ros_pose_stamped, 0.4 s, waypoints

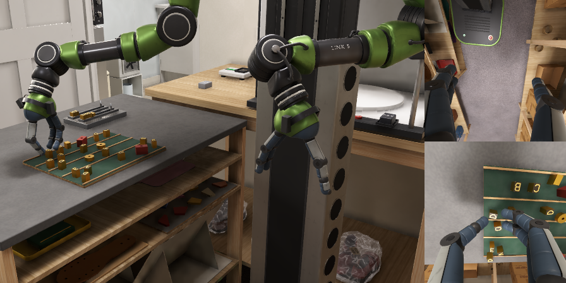R 393 -481 68, -6 -2 -100, -96 -28 7, 22, tips 0 -20 146, 12 19 146, -12 19 146. L 224 190 138, 0 0 -100, 0 100 0, 126, tips 0 75 145, 12 -74 147, -12 -74 147. Base. Camera 955 643 533, -69 -63 -36, -68 74 0
right_pose: {position: {x: 0.3925, y: -0.4811, z: 0.0676}, orientation: {x: 0.801, y: -0.598, z: -0.018, w: 0.027}}
right_gripper: {position: 0.0219}
right_thumb: {thumb_x: 0.0000, thumb_y: -0.0204, thumb_z: 0.1456}
right_index: {index_x: 0.0115, index_y: 0.0187, index_z: 0.1464}
right_middle: {middle_x: -0.0115, middle_y: 0.0186, middle_z: 0.1462}
left_pose: {position: {x: 0.2242, y: 0.1895, z: 0.1384}, orientation: {x: 0.002, y: 1.000, z: -0.001, w: 0.000}}
left_gripper: {position: 0.1261}
left_thumb: {thumb_x: 0.0000, thumb_y: 0.0752, thumb_z: 0.1454}
left_index: {index_x: 0.0115, index_y: -0.0741, index_z: 0.1465}
left_middle: {middle_x: -0.0115, middle_y: -0.0741, middle_z: 0.1465}
base: {forward: 0.0000, left: 0.0000, turn_left: 0.000}

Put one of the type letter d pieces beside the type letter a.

right_pose: {position: {x: 0.3937, y: -0.4810, z: 0.0418}, orientation: {x: 0.805, y: -0.593, z: -0.017, w: 0.025}}
right_gripper: {position: 0.0216}
right_thumb: {thumb_x: 0.0000, thumb_y: -0.0184, thumb_z: 0.1456}
right_index: {index_x: 0.0115, index_y: 0.0168, index_z: 0.1464}
right_middle: {middle_x: -0.0115, middle_y: 0.0171, middle_z: 0.1461}
left_pose: {position: {x: 0.2240, y: 0.1894, z: 0.1385}, orientation: {x: 0.002, y: 1.000, z: -0.001, w: 0.001}}
base: {forward: 0.0000, left: 0.0001, turn_left: 0.000}
